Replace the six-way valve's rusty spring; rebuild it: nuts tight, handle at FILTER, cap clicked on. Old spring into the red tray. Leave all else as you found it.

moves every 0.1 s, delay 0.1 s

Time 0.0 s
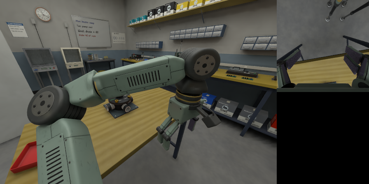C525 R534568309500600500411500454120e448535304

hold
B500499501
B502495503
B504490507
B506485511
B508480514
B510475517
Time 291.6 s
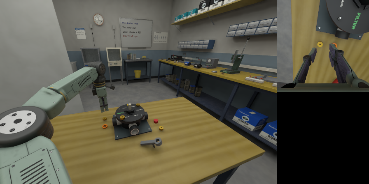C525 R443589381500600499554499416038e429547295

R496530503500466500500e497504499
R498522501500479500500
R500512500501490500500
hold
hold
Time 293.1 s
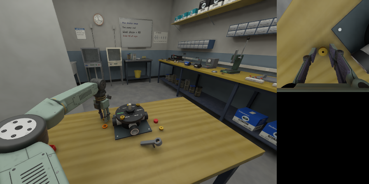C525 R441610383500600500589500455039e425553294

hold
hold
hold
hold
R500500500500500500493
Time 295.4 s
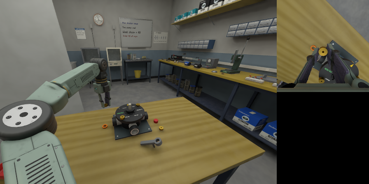C525 R448581383500600500552500586024e433542296

R533496499500446499500e505502507
R533502499500447500500e505500505
R531507499500449500500
R525511499500458500500
R516513499500472499500
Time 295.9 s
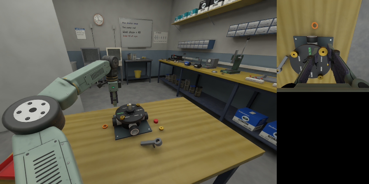C525 R462579382500600500469500595024e437540299

R507509500500486499500
hold
R500500500500499500500
hold
hold
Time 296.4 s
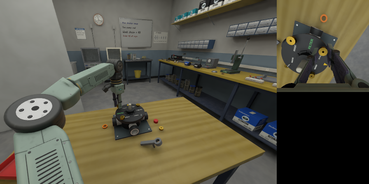C525 R468583382500600500439500579024e437540299

R500502500
R500504500
R500505500
R500505500
R500505500
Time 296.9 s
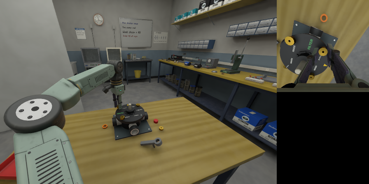C525 R468584382500600500439500579024e437540299

R500505500
R500503500
R500501500
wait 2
R500501500500506500500
R500501500500514500500
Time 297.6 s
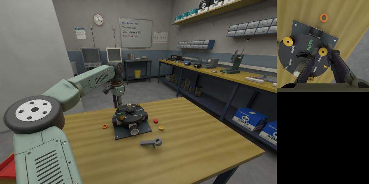C525 R468586382500600500439500579024e437541299

R500501500500531500500
R499501500500548500500
R499501500500557500500
R499501500500558499500
R500501500500560500500
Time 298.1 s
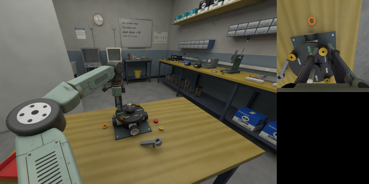C525 R468586382500600500495500600024e435544300

R500501500500559500500
R500501500500560500500
R500501500500558499500
R500501500500559500500
R500501501500558500500
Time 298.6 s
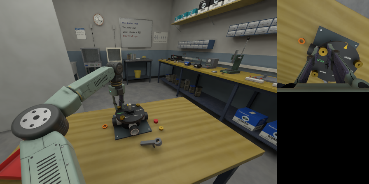C525 R468586382500600500578500563024e434549302

R500501501500558500500
R500501500500559500500
R500501500500558500500
R500501500499559500500
R500501500499560500500e501500500
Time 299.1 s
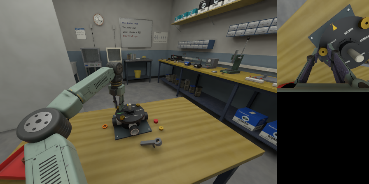C525 R468586382500600500594500466024e433554303

R500501500500559500500
R500501500500559500500
R500501500500558500500
R500501500500559500500e500497499
R500501500500558500500
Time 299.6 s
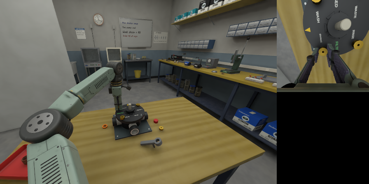C525 R468586382500600500507500400024e433555304

R500501500500558500500
R500501500500558500500e500503501
R500501500500560500500e500496498
R500501500500557500500
R500501500500550500500
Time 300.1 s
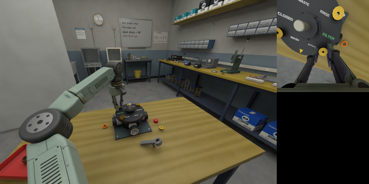C525 R468586382500600500418500443024e433554304

R500501500500540500500
R500501500500523500500
hold
hold
hold
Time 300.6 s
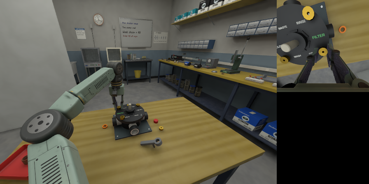C525 R468586382500600500400500497024e433556304

R500501500500494500511
R500501500500485500500
R500500500500468500500
R500499500500452500500
R499499500500443500500
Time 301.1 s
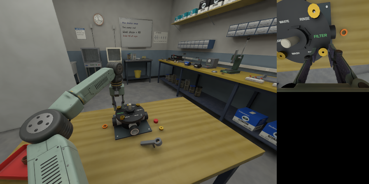C525 R468586382500600500403500476035e433555304

R499500500500441500500
R500500501500441500500
R500500500500442500500
R500500500500441500500
R500499500500441500500
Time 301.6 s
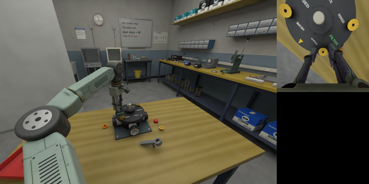C525 R468586382500600500470500405035e434551302

R500500500500442500500e504487496
R500500500500441500500
R500500500500441500500
R500499500500441500500
R499500500500441500500e500498499
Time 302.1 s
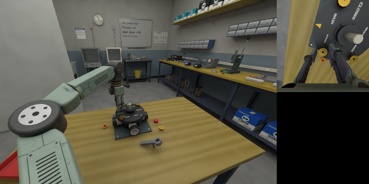C525 R468586382500600500567500426035e435545300

R500500499500441500500
R500501499500440500500e497505501
R500499500500441500500
R500500500500442500500e500500500
R500499500500440500500e500501500
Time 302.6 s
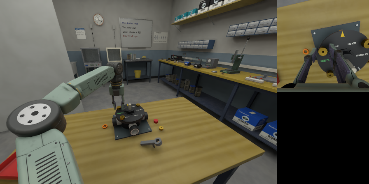C525 R468586382500600500599500510035e435544300

R500500500500441500500
R500500500500442500500e499501500
R500499500500442501500e500501501
R500501500500442500500
R500500500500441500500e500501500
